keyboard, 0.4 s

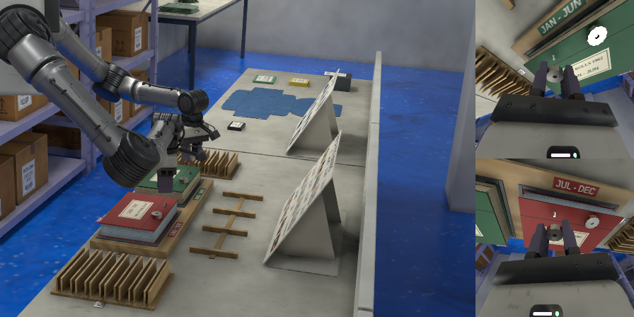R -158 729 1820, 0 100 0, 18 0 -98, 26. L -103 730 2084, 0 100 0, -82 0 -58, 26. Base. Camera 862, 2 33 94, 100 -6 0

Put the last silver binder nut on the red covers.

R> d2 s2 q46 x26 L> x26
